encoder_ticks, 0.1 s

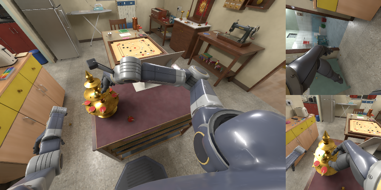R joints 26 82 -71 111 52 -76 96, 479 48 1099, 5 57 -82, 100 -5 3, 11, tips 15 29 124, 16 66 126, 6 44 74, -10 41 63, -21 39 58. L joints 28 46 -32 35 -22 -105 66, 431 468 762, -64 1 -77, -1 -100 0, 96, tips 15 12 123, 21 -106 124, 4 -106 125, -13 -107 122, -28 -104 102. Torso joints 581. Base. Head -20 50. Camera 106 -26 1438, 60 -22 -77, -34 -94 0
2345,2986,1236,3308,2638,1184,3136,11,15,29,124,16,66,126,6,44,74,-10,41,63,-21,39,58,2361,2568,1681,2449,1800,853,2796,96,15,12,123,21,-106,124,4,-106,125,-13,-107,122,-28,-104,102,581,0,0,2048,1820,2617

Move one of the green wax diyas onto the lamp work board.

2331,3025,1236,3298,2685,1176,3055,24,15,20,124,15,74,126,6,44,74,-10,41,65,-21,39,59,2361,2567,1681,2449,1800,853,2796,96,15,12,123,21,-106,124,4,-106,125,-13,-107,122,-28,-104,102,581,0,0,2048,1821,2617
